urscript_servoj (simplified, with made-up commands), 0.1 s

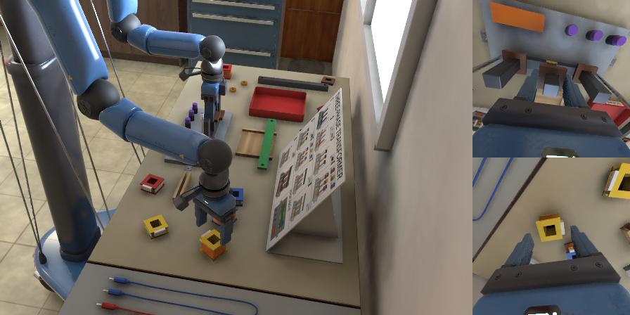R joints 19 13 77 0 -90 -75, 489 -356 857, -1 0 -100, -83 56 1, 74. L joints -18 -7 104 0 -98 18, 378 121 884, -1 0 -100, -1 100 0, 49. Torso joints 801. Base. Camera 648 -1117 1672, -12 79 -61, 98 17 4
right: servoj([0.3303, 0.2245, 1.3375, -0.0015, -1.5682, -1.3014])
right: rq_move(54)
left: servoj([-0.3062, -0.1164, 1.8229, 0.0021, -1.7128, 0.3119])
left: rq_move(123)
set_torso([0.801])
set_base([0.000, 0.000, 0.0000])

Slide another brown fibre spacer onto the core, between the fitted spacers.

right: servoj([0.3319, 0.2330, 1.2429, -0.0014, -1.4808, -1.3028])
left: servoj([-0.3061, -0.1191, 1.7311, 0.0009, -1.6153, 0.3125])
left: rq_move(150)
set_base([0.000, 0.000, -0.0003])
